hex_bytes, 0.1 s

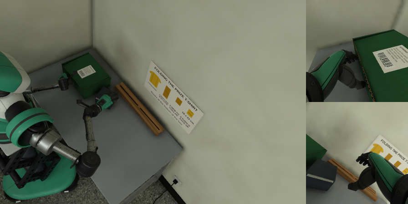R -21 1337 858, 35 81 47, 49 -59 64, 80, tips 15 -1 124, 22 94 125, 4 95 125, -13 95 121, -28 96 107. L -306 1468 1076, 35 87 35, 70 1 -71, 80, tips 14 1 124, 21 -95 125, 4 -94 125, -13 -95 121, -28 -96 107. Base. Camera 1534, 16 82 54, 98 -19 0

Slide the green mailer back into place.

8008008008008008002A880080080080080080080080080080080080080080080081C8018118008008002A4800800800800800800800800800800800800800800800800800800
